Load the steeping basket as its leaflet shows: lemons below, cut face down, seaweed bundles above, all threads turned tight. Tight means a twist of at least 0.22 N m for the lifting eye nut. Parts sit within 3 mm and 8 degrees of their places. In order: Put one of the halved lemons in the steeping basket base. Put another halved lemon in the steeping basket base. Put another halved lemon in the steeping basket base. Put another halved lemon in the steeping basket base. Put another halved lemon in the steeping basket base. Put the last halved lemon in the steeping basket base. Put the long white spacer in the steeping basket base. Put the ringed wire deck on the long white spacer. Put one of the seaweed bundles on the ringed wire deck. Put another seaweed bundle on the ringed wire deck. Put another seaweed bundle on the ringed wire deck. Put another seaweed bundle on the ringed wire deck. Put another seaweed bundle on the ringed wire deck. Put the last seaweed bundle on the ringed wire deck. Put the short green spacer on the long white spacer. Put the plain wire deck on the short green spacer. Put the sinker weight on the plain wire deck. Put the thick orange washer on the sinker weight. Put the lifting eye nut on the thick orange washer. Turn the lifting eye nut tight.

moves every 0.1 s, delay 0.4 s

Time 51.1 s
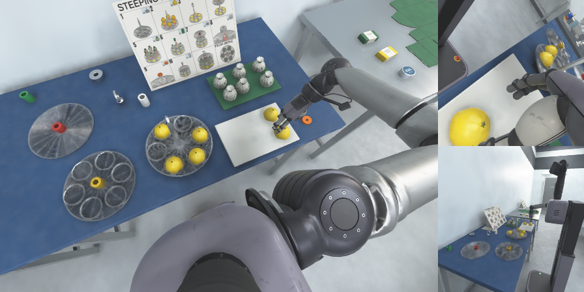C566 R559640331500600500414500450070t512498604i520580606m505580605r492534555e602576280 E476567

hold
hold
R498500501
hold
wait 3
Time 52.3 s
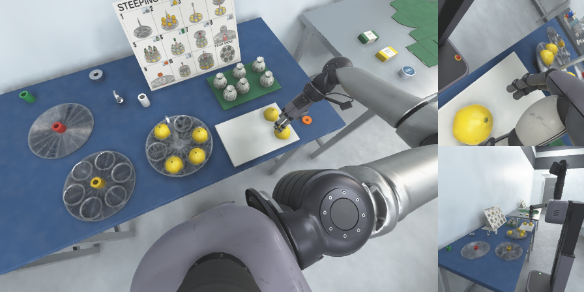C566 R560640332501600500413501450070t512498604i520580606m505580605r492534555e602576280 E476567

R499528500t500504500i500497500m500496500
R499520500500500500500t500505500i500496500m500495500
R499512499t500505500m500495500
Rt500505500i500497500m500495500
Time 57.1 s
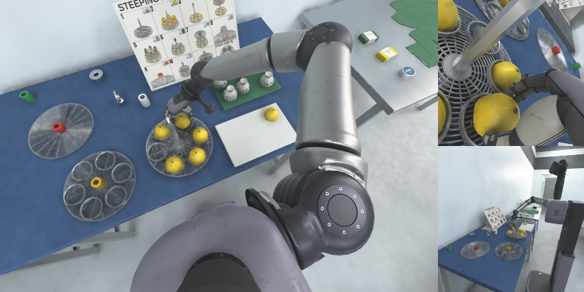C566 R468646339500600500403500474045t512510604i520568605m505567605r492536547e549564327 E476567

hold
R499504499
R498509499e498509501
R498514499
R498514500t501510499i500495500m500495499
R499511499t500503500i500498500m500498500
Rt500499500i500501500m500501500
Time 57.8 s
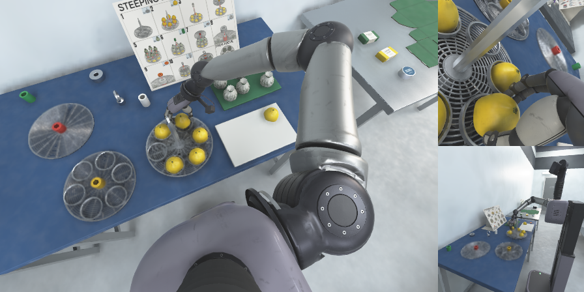C566 R468645338500600500403500474045t512510604i520568605m505567605r492536547e550564327 E476567

Rt500498500i500502500m500502500
Rt500497500i500504500m500504500
Rt500496500i500504500m500504500
Rt500497500m500504500r500499504
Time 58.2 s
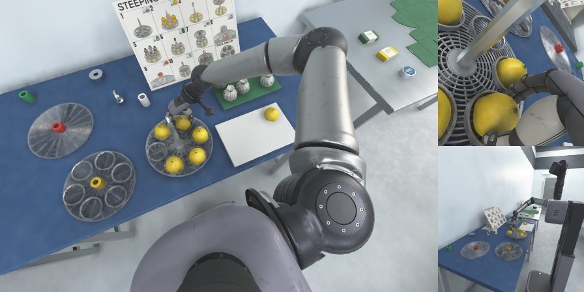C566 R467649339500600500403500474046t513509604i520568605m505568605r492536547e549567327 E476567

Ri500502500
Rr500499504
Rr500499505
hold
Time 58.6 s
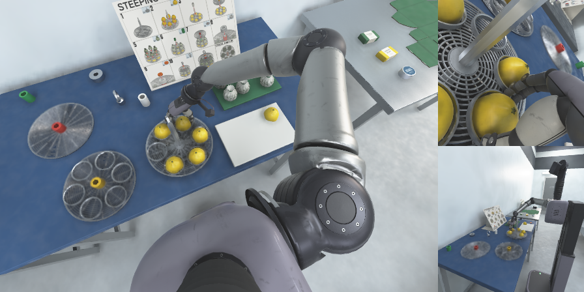C566 R467650338500600500403500474053t512506605i520572605m506571605r492536547e549567327 E476567

Rr500499504
Rt500501500r500500502
hold
hold
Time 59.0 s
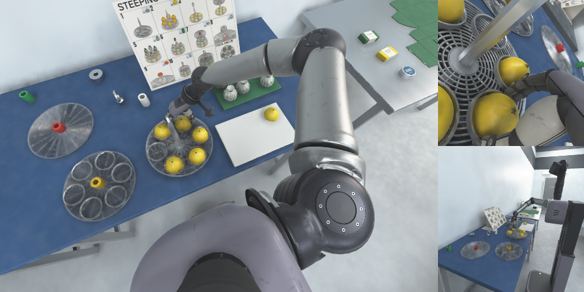C566 R467650338500600500403500474057t512504605i520573605m506573605r492534551e549567327 E476567

R499490499
R501480500
R508469501500501500500
R518465502500503500500t500496500i500504500m500504500
R536472504500506500500t500493500i500507500m500507500
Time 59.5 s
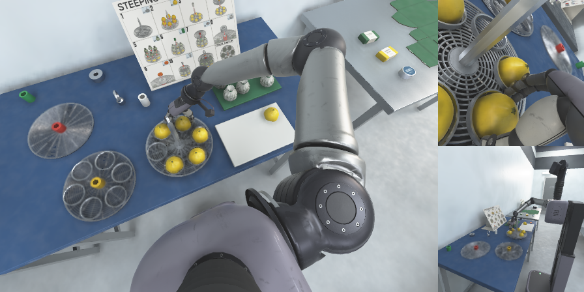C566 R467650338500600500403500474056t512505604i520573605m506573605r492534555e549567327 E476567

R551483506500509500500
R564493508500511500500
R569498508500513500500e560504471
R571500509500513499500
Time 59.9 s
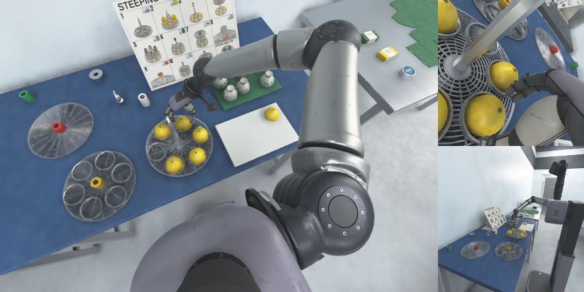C566 R472640340500600500403500477062t512502605i520577606m506577605r492534555e555561325 E476567

R571500508500513499500
R571501509500513499500
R570500509500513500500
R571501509500513500500
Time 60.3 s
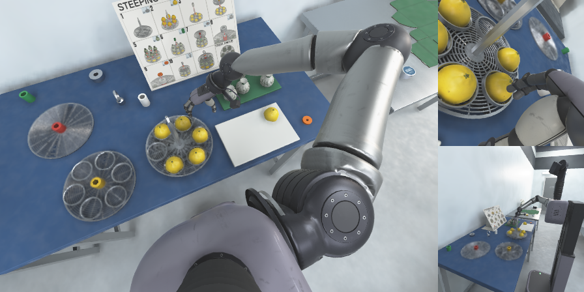C566 R489639342500600500401500487070t512498604i520580605m506580605r492534555e568560320 E476567

R571501509500512500500
R571501509499512499500
R570501509499512499500
R568501509499512499500
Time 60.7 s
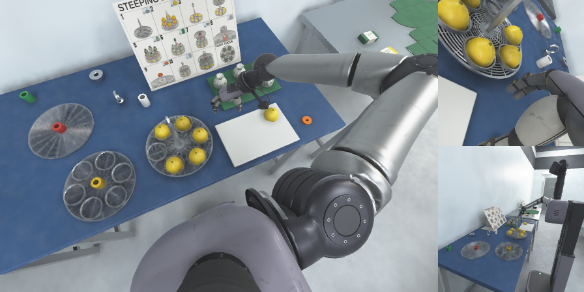C566 R511640346500600500400500501070t512498604i520580605m506580605r492534555e585564308 E476567

R564501509500512499500
R553500507500510500500
R541500505500508499500
R525500503
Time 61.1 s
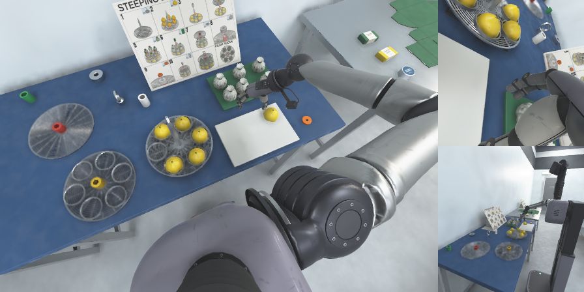C566 R533640349500600500401500514070t512498604i520580605m506580605r492534555e596572294 E476567

R513500501
hold
hold
hold
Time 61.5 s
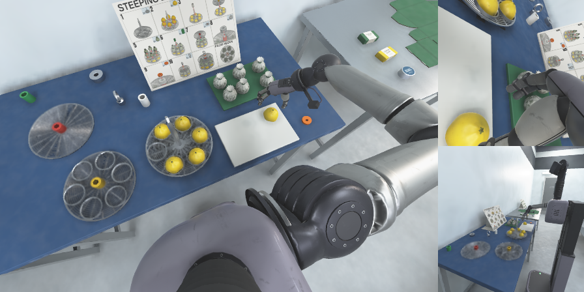C566 R550640352500600500403500525070t512498604i520580605m506580605r492534555e601579283 E476567

hold
R499508500
R499516500500500501500
R499526500
R499531499
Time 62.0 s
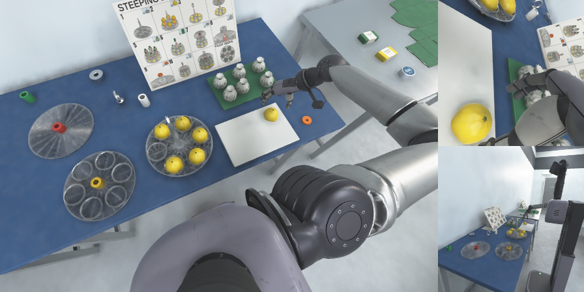C566 R551640352501600500403501525070t512498604i520580605m506580605r492534555e601579282 E476567

R499532499
R500528499t500504500i500496500m500496500
R500520500t500505500m500495500
R500512500t500505500i500496500m500495500
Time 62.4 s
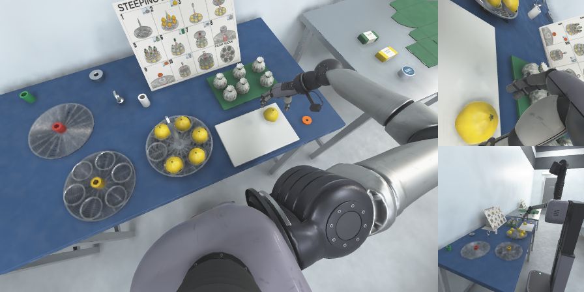C566 R551645352500600500403500525070t512498604i520580605m506580605r492534555e601579284 E476567

R499506500t500505500i500496500m500495500
Rt500505500i500496500m500495500
Rt500505500i500496500m500495500
Rt500504500i500496500m500495500
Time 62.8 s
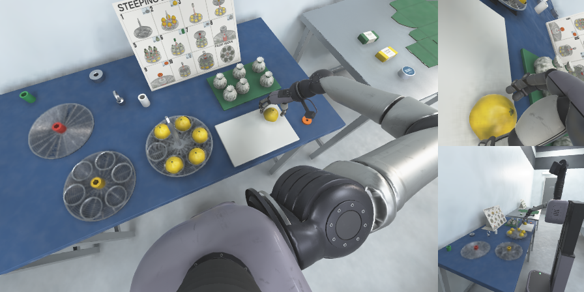C566 R551654352500600500403500526063t513502605i520577605m506577605r492534555e599577287 E476567

Rt500504500i500495500m500495500
Rt500501500m500498500
Rt500499500i500495500m500501500
Rt500503500i500499500m500498500
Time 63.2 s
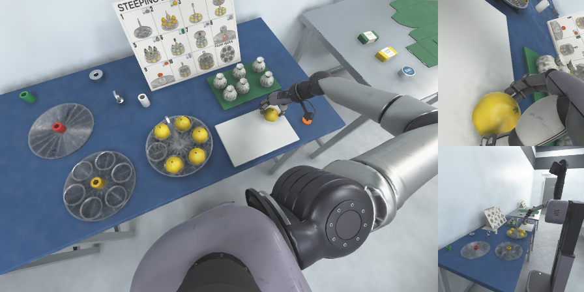C566 R551655352500600500403500526053t513507605i520572605m506571605r492534555e599576289 E476567

Rt500509500i500498500m500496500r500500499
Rt501515499i499496500m500493499r500500497
R499498499
R499491499t501514498i499493499m500493498
R497482499500501500500m500492498r500500498
R489472498500505500500r500500498
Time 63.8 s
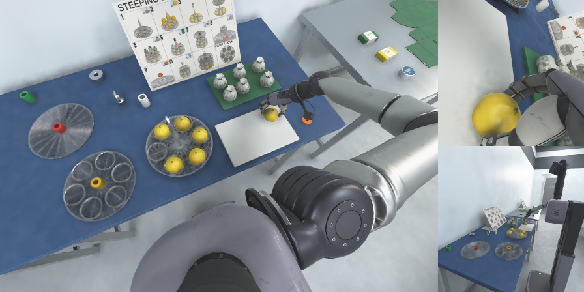C566 R551655352500600500403500525049t513507605i520569606m505569605r492534555e599576289 E476567

R480467496500509500500r500500498
R467469494500515499500
R456474493500520499500r500500498
R449479492500523500500
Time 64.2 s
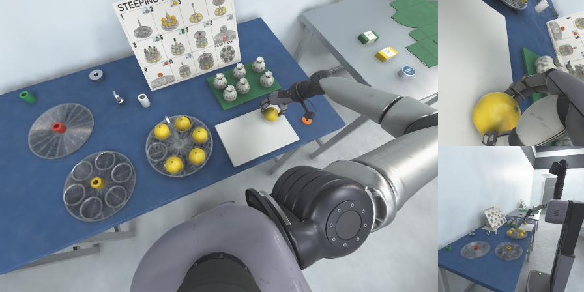C566 R551653352500600500403500526046t513510604i520568605m506568605r492534552e599577287 E476567

R445480491501524501500
R443481490501524501500t500513499r500501498
R443481490501524501500
R444482490500524501500
